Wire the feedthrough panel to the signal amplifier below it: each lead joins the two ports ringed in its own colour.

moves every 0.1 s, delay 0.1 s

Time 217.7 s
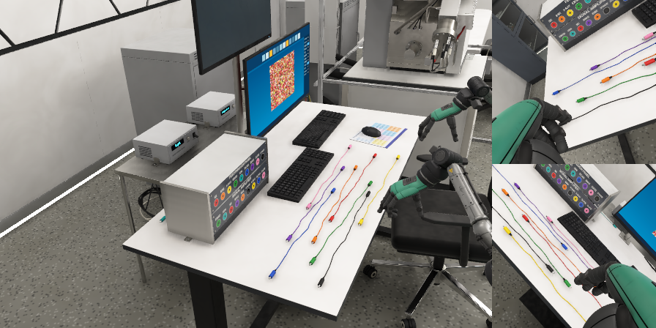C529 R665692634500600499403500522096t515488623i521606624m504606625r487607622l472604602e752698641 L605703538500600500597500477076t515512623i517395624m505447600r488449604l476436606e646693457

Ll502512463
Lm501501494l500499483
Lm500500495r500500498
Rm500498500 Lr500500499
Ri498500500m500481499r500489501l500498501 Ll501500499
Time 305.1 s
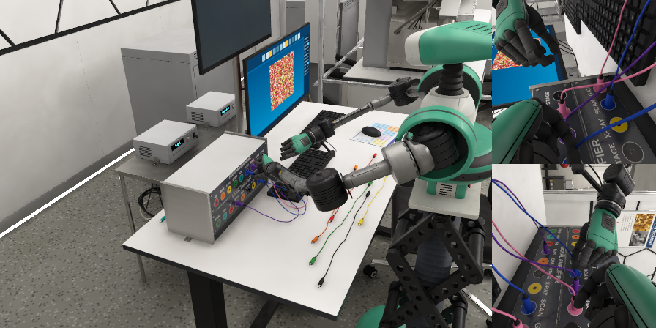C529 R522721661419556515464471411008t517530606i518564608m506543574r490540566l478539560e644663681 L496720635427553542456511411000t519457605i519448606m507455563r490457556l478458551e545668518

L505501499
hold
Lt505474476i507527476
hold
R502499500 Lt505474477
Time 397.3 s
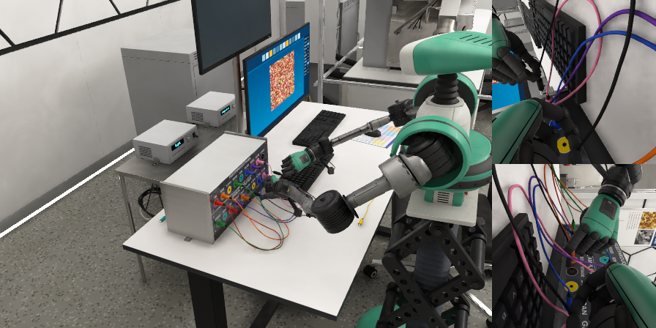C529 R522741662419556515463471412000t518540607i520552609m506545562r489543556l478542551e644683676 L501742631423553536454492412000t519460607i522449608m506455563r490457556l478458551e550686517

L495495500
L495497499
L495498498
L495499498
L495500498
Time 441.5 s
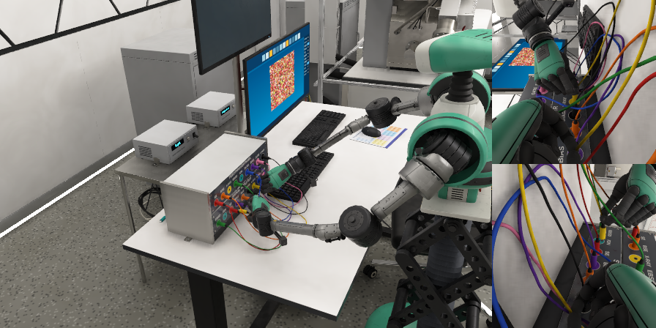C529 R501744641426558534455496411000t518542607i519552608m507546562r490543555l478542551e619676661 L489740600440556557450530419000t517460607i519449608m507456565r490458558l478459552e568692506

R503501498t501503495i501499496m500498507r500499504l501497504 L503499498
Rt500490499i499511500r500498509l501498505 L508499496
R505501496t500487500i498513500m500500509r500499505l500499504 L514498494499500501500
R510500493t501487501i498512501l500499503 L522496489499499502500
R516498492t500494501i499504501r500500502l500500502 L529494486499499502500
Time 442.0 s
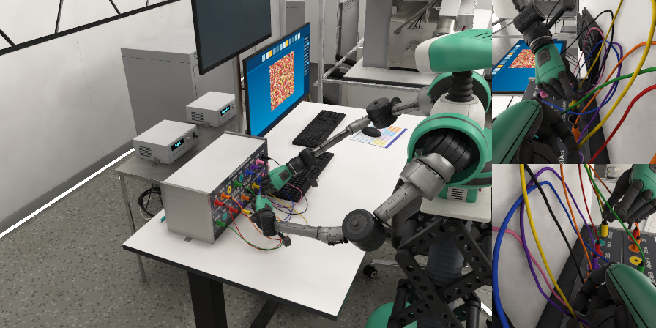C529 R502744640426558534455496411005t518532606i518562607m507543572r490541563l479540556e620676662 L493740598440556556450528418000t517460607i519449608m507456565r490458558l478459552e569692502

R526497487499500501500t500499500l500500502 L535490483498499502500
R534495482498499501500t500502500i500498500r500500502 L538485482498499502500
R542492479497499502500l500500502 L536478483498499503500
R545487477495498502500r500499501 L531470486497499503500t501495497i501505497
R545480476495498502500l501500501 L519461492497499503500t501494497i501506497m500499499r500499499l500499499
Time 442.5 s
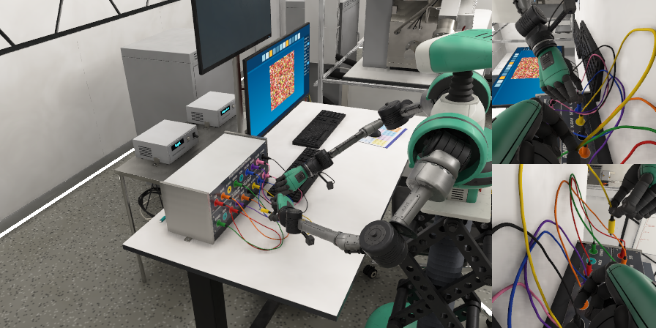C529 R519741631425558532456492410008t518530606i518564608m507544574r490541565l478539559e634682670 L510732588436556553451523416000t517460607i519449608m507456565r490458558l478459552e576687480

R539472477494498502500r500499501 L505456498497498503500t501493496i501506496m500499498
R525462482494498503500 L488459506497498503500t501494497i501506497
R508453488494498503500 L475468511497499503500t501496498i501504498
R489453496494498502500 L465485517497499503500m500500501
R474462503494498502500 L461501519497499502500r500500501l501500501
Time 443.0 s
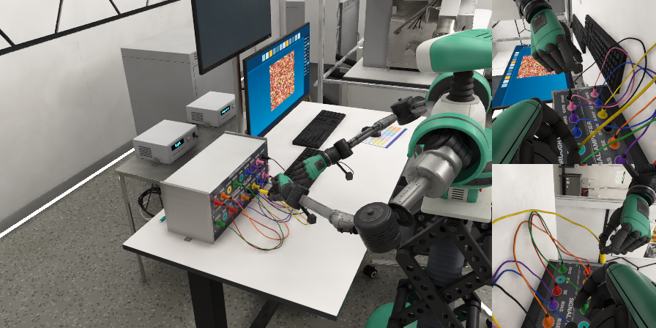C529 R532722621421557523460481410008t518531606i518564608m507544574r490540566l479539560e648682678 L507713589431555548452515413000t517461607i519449608m507455563r490457557l478458552e569669474

R461482510494498502500 L462509519498499502500t501495497i501505497
R456501515495499501500 L467510516498499502500t501494497l501500500
R460510517496499501500 L473510513i501506496m500500499r500500499l500500499
R468511515497499502500 L478508510499499502500t501493496i501507496
R477510512498499501500 L485508507t501492495i501507495
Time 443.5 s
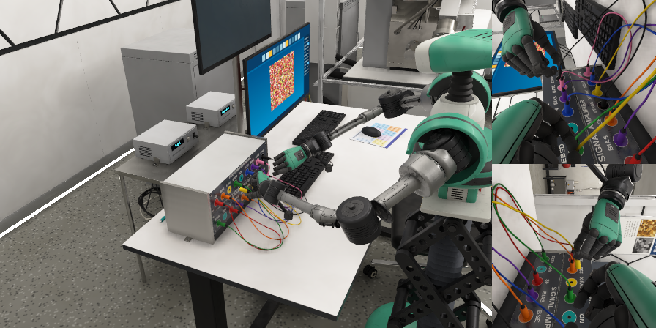C529 R512718628419556516463472411008t518531606i518564608m507544574r490540566l479539560e634673676 L490717598429554545453511412000t517460607i520449608m507455564r490457557l478458552e562675490

R484508508 L489504505t500494497i500505497m500500499r500499499
R492503504 L495503503t500495497
L499501501t500496498i500504498m500500501r500500501
Ll501500501
Lr500501501
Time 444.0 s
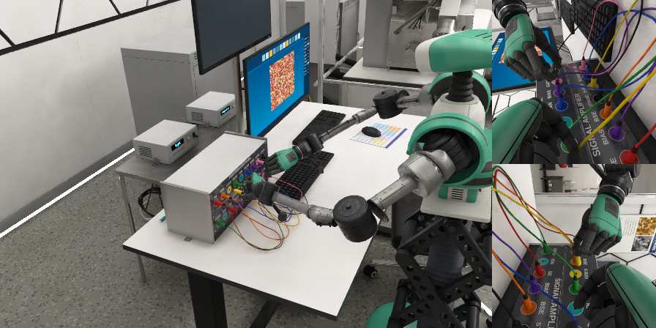C529 R506721631419556515464471412008t518531606i518564608m507544574r490540566l479539560e628671673 L486719600428553544454510412000t517461607i519449608m507455563r490457557l478458551e561678496

Lm500500501
hold
hold
L499501502
L497502505
L496503508
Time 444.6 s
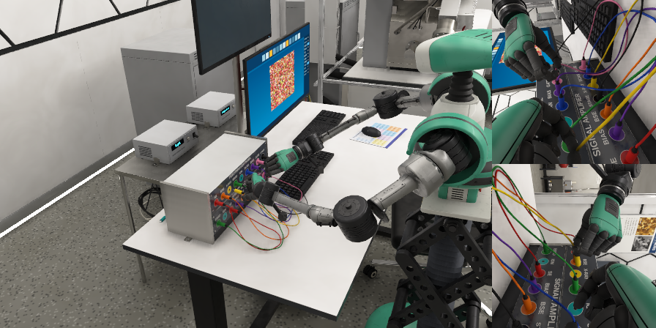C529 R507721630419556515464471412008t518531606i518564608m507544574r490540566l479539560e628671673 L486720600428553544454510412000t517461607i520449608m507455565r490458557l479458552e561678496

L496504508
L496503505
L495501500
L495500498
L495500497
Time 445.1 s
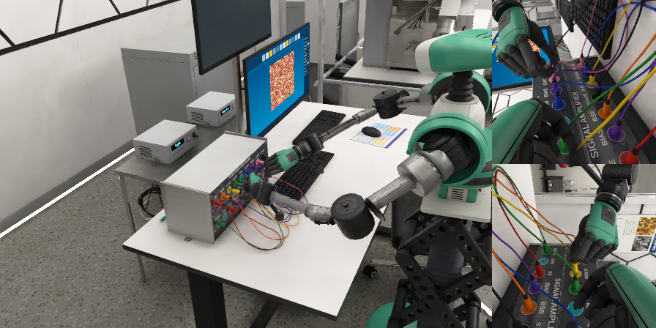C529 R507721631419556515464471412008t518531606i518564608m507544574r490540566l479539560e628671673 L483721603428553544454510412000t517461607i520449608m507455565r490458557l479458552e560679500

L495500498
L495499498
L496499498
Li500504497
Lt500494497i500505497
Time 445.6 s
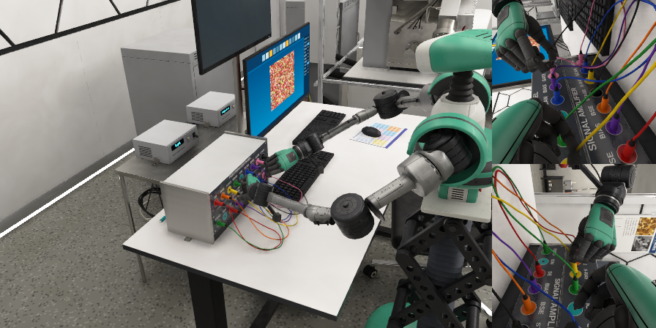C529 R507721630419556515464471412008t518531606i518564608m507544574r490540566l479539560e628671673 L481721602428553544454510412000t518461607i520449608m507455565r490458557l479458552e560680501

L499499501i501506496m500500499r500500499l500500499
Lt501492496r500499499
L499498502t503485491i503513491m499500500r499500500l500501500
L499497503t504476482i504521482r500500501
L499496504t505471475i505525475l500500501
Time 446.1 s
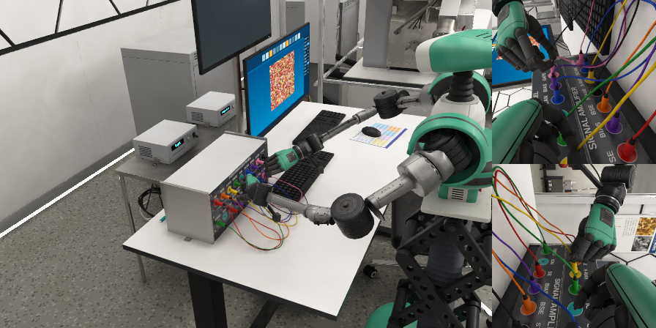C529 R507721630419556515464471412008t518531606i518564608m507544574r490540566l479539560e628671673 L481721602428553544454510412000t518460606i520449608m507455564r490457557l478459551e560679502

L498495505m500500499r500500499l500499500
L497496505l500499499
L495497504t506472476r500499498
L493498503i506525477
L491498503m500500499
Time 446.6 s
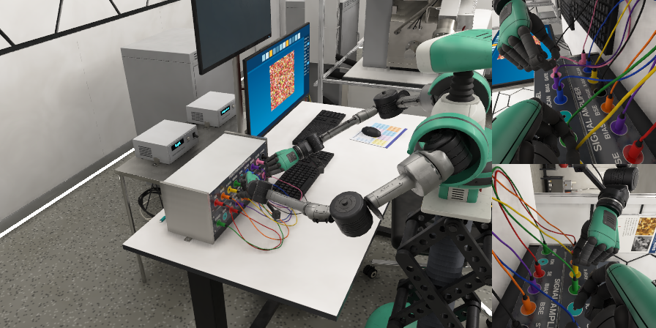C529 R507721630419556515464471412008t518531606i518564608m507544574r490540566l479539560e628671673 L481719604428553544454510412000t517459606i520449607m506455563r490457556l478458551e559679503

L490499504
R498501501 L490499504
L490499504
L488498505
L486498505t506473478
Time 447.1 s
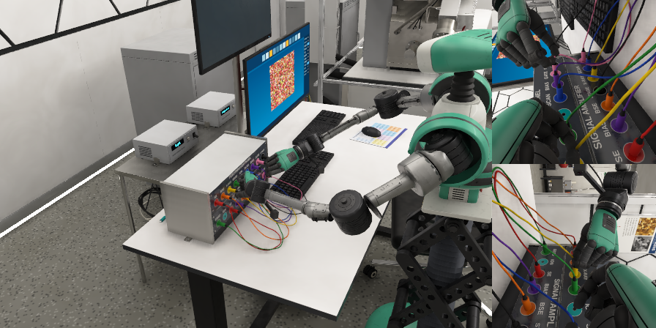C529 R507721630418556515464471412008t518531606i518564608m507544574r490540566l479539560e628671672 L479720604428554544453510412000t517458605i520449606m506455563r490457556l478458551e559679505

R498502501499500500500 L484497506
R497502502 L483497507i506526479
L481496507
L497503502500500500500t505473480
L498503502i506525481
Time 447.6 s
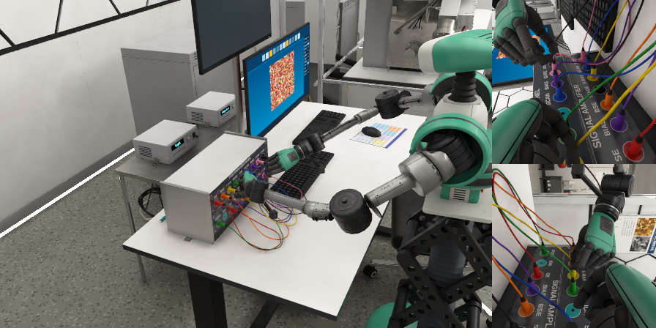C529 R507720630418556514464470412008t518531606i518564608m507544574r490540566l479539560e628672672 L479720604428554545453510412000t519458603i520449604m506455563r490457556l478458551e559679507

Li506526479
R499501500 Lt505474478
hold
hold
L500500500
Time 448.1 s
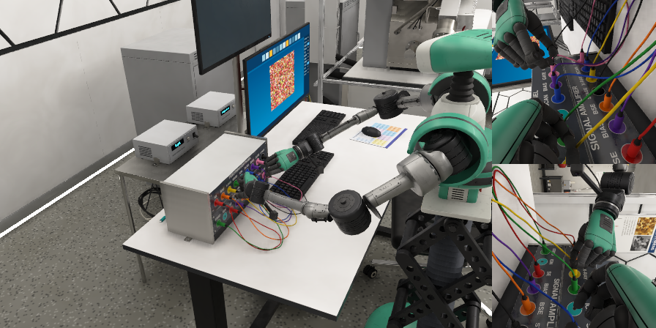C529 R507721630418556514464470412008t518531606i518564608m507544574r490540566l479539560e628672672 L479721605429554545453510413000t518457605i519448606m506455563r490457556l478458551e559679506

L504500498
L503500498
Lt505475479i506525479
L502500500t504478482i505523482m500499499l500500499
Lt504480484i505521484
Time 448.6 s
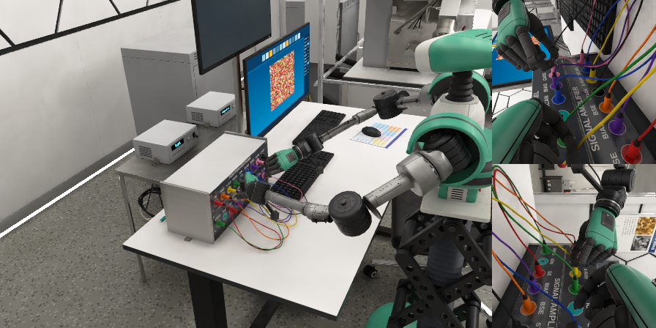C529 R506721631418556514464470412008t518531606i518564608m507544574r490540566l479539560e628672672 L480720604428554545453510412000t518457605i519448607m506455563r490457556l478458551e559679504

R502498500 Lt503481485i504520485
R510494499 Lt502487490i503513490m500501503r500501502l501500501
R519488499 Lt500500498i500499497m500503506r500501503l501501503
R530483501503503501500 L502500499t500510500i499489500m500502512r500504507l501503507
R538478504505506503500 L503499499t500512502i498488501r500502508l501502505
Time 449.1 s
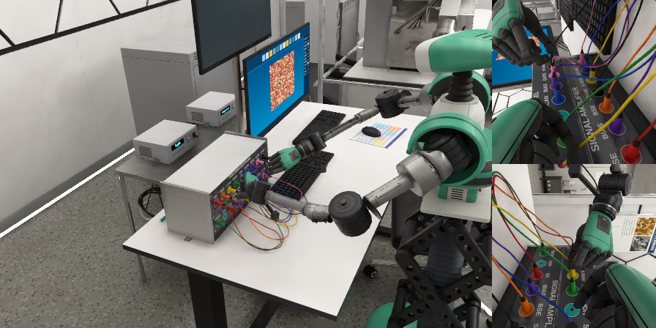C529 R510719630418556514464470412008t518531606i518564608m507544574r490540566l479539560e632672675 L480721604428554545453510412000t517459606i519448607m506456564r490457557l478459551e559679504

R544474508508508503500 L508497496t501512502i498489502
R546471510509509500500 L513494493500500500500t500505501i499496501l500500502
R546470510507510495500 L521490488498500498500t500500499r500500502
R545470510505510490500 L528486484497500496500l500500502
R542472511501509486500 L534479480495500492500
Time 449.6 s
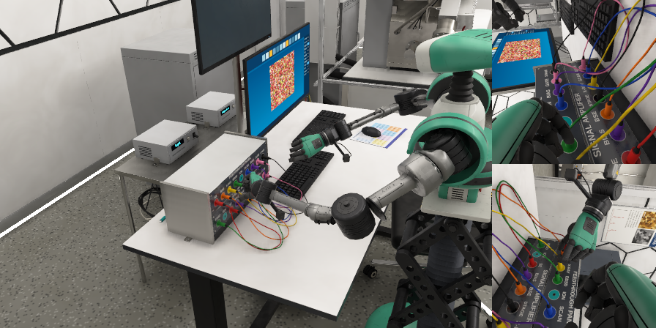C529 R533705634422553532452481415008t518531606i518564608m507544574r490540566l479539560e653673684 L486719601429555544453509412009t518471607i518436608m506457574r490460565l478461557e560676497

R538475511498508483500 L539476477492500488500l501500502
R534478510496506481500 L539473476490500485500
R531480509494505481500 L537473477489500483500l500500501
R529481509492505482500 L535472478489500483500
R528481509491505482500 L534471478489500483500
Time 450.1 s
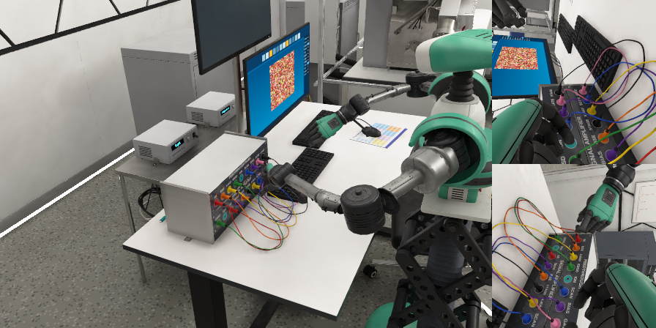C529 R553693640444573539438494422008t518531606i518564608m507544574r490540566l479539560e662658690 L505708589442574535455506411008t518470606i518436608m506457574r490460566l479461560e562659480

R525483507492504485500 L534470478489499483500
R521485505494503489500 L534469478489499483500
R512491503 L532471479491499485500
R504496502 L529473481492500488500
L523478485494500491500
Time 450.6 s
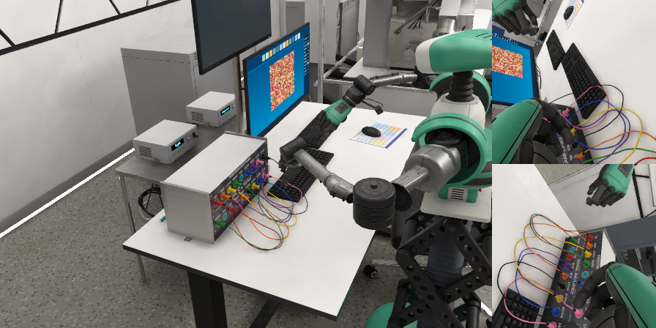C529 R566686643464587533433500426008t518531606i518564608m507544574r490540566l479539560e668651691 L524694576465592518457502410008t518470606i518436608m506457574r490460566l478461560e566650472

R499500501500500499500 L517483489496500494500
L510490493
hold
hold
hold
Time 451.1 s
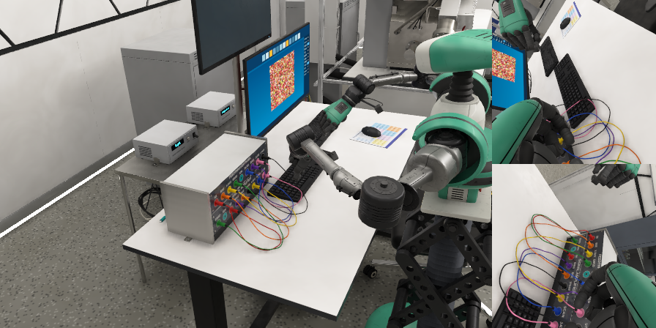C529 R566686643465588533433500426008t518531606i518564608m507544574r490540566l479539560e668651691 L532687570473596512457500410008t518470606i518436608m506457574r490460566l478461560e568648469

B497501500
B488504499
B475509498
B463514496
R506496494 B454517495
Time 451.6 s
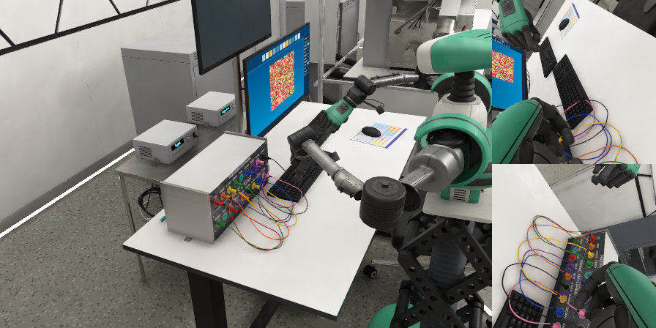C529 R568687641465588532433500426008t518531606i518564608m507544574r490540566l479539560e672651688 L534688569474596512457499410008t518470606i518436608m506457574r490460566l478461560e571648466

B447520494
B445521494
B446520494
B452518495
B459515496
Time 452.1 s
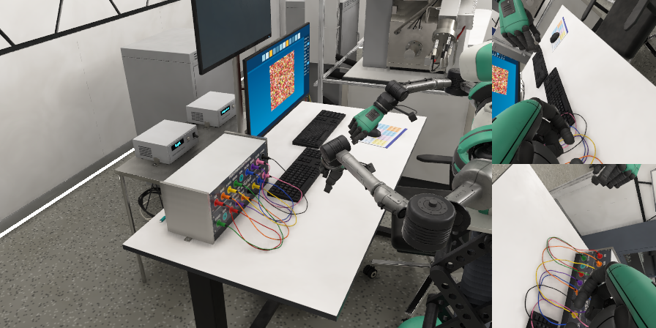C529 R591686620465588533431500427008t518531606i518564608m507544574r490540566l479539560e694651667 L556687549473596513455500411008t518470606i518436608m506457574r490460566l478461560e589648447

B469511497
B481506498
B493503499
B499503498
B500506496
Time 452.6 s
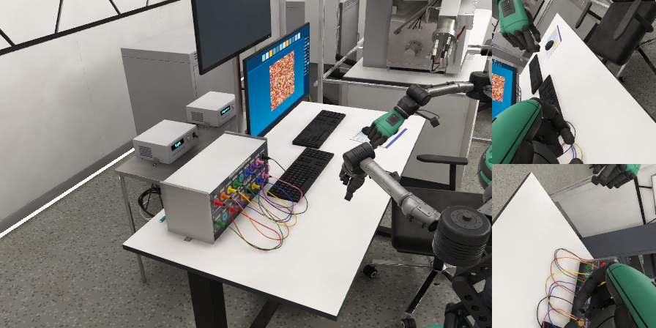C529 R603686610465587534430500428008t518531606i518564608m507544574r490540566l479539560e706651656 L567686539473595513454500411008t518470606i518436608m506457574r490460566l478461560e599648437

B498510493
B495513491
B493517489
B493520487
B493524484
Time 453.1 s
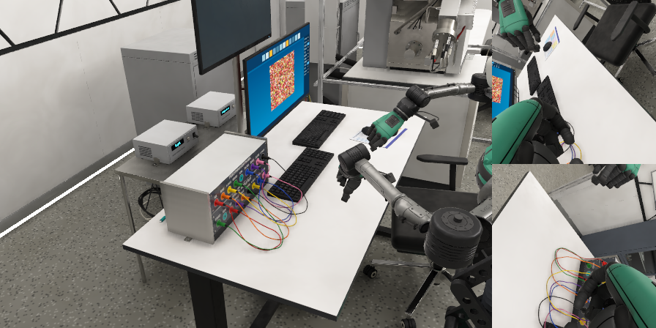C529 R603686607467588534429500430008t518531606i518564608m507544574r490540566l479539560e708651650 L565687537474596514452499412008t518470606i518436608m506457574r490460566l478461560e595648434

B492527481
B491530479
B490533478
B489536476
B488539474
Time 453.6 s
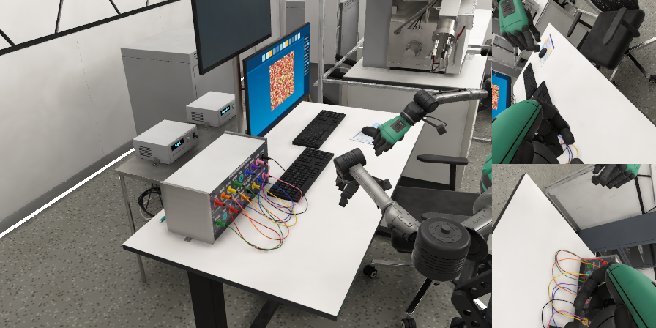C529 R605687598469588537424500435008t518531606i518564608m507544574r490540566l479539560e713651633 L562687531475596515446499416008t518470606i518436608m506457574r490460566l478461560e585648426

B487541472
B487543471
B486545469
B486547468
B485549467
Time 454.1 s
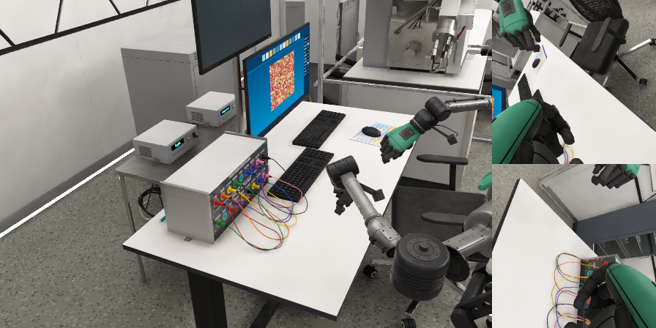C529 R608686583473588540418500443008t518531606i518564608m507544574r490540566l479539560e718651607 L558687521477596518438499422008t518470606i518436608m506457574r490460566l478461560e570648414

B485551466
B484552465
B485553464
B484554464
B484554464
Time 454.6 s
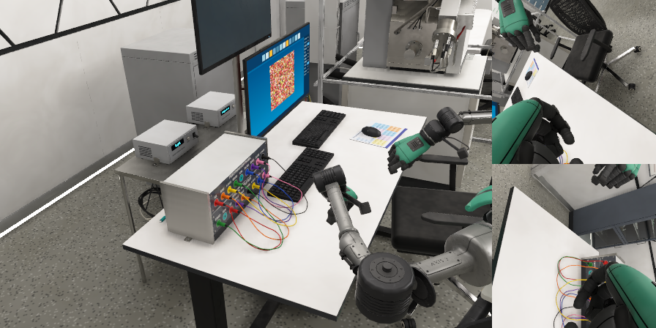C529 R609686565478588543411500454008t518531606i518564608m507544574r490540566l479539560e722651575 L552687509479596521428499430008t518470606i518436608m506457574r490460566l478461560e551648402

B484554463
B484555463
B484555463
B484554464
B484553465
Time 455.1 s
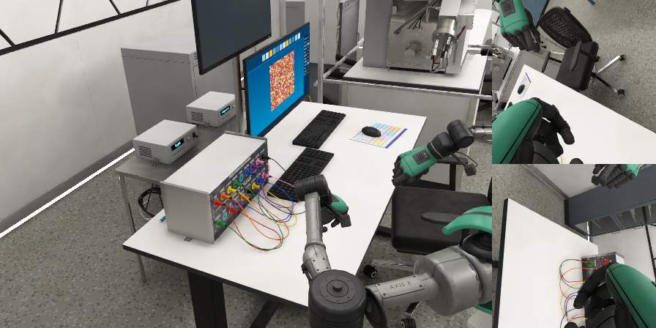C529 R607686546484588545406500466008t518531606i518564608m507544574r490540566l479539560e720651541 L544687498482596523420499440008t518470606i518436608m506457574r490460566l478461560e528648392

B484552465
B485550466
B486549467
B486548468
B486546469
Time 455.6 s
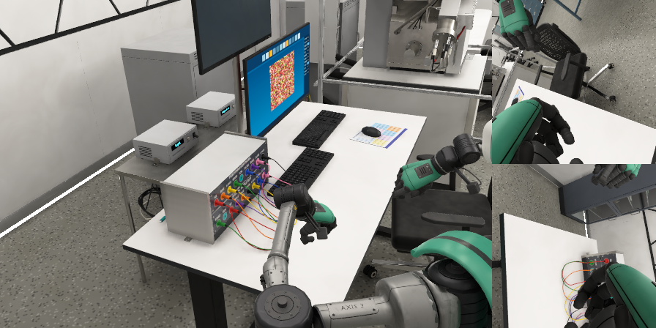C529 R604686528490588547402500478008t518531606i518564608m507544574r490540566l479539560e715651509 L534687489485596525413500451008t518470606i518436608m506457574r490460566l478461560e506648385

B487543470
B488541472
B488539474
B488536476
B490533477
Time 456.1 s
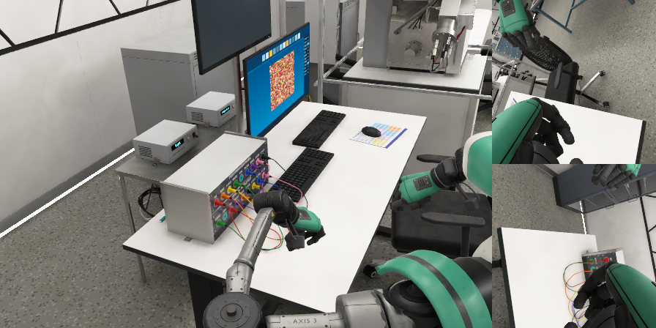C529 R599686514495588548401500489008t518531606i518564608m507544574r490540566l479539560e708651482 L526687482488596527408500461008t518470606i518436608m506457574r490460566l478461560e486648382

B491530479
B492528482
B492524484
B493521486
B494517488
